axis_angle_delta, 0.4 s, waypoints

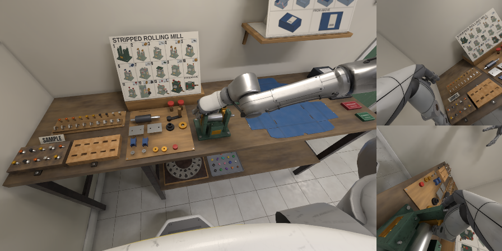R 568 -153 112, 43 3 -90, -4 100 1, 20, tips 16 33 133, 26 70 135, 7 70 135, -11 46 60. L 435 517 445, 0 0 -100, -100 0 0, 104, tips 9 10 133, 25 -112 135, 6 -113 135, -11 -113 131. Base. Head -9 51. Camera 129 -11 604, 61 -10 -78, -16 -99 0

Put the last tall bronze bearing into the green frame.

right position: 0.0 0.0 0.8; gripper: 2.5; thumb: 0.0 -0.2 0.0; index: 0.0 0.2 0.0; middle: 0.0 0.2 0.0; ring: 0.0 0.0 0.0
left position: 0.0 0.0 0.0
base: 0.0 0.0 0.0
